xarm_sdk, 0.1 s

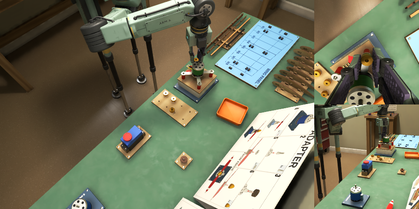R 622 89 966, 0 0 -100, 39 92 0, 20. Camera 1095 -364 1648, -47 24 -85, 56 83 -8
arm.set_servo_cartesian([621.6, 89.0, 966.5, 180.0, 0.1, 157.4])
arm.set_gripper_position(145)

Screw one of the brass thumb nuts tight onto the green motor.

arm.set_servo_cartesian([621.0, 89.6, 967.5, 180.0, 0.1, 126.9])
arm.set_gripper_position(104)
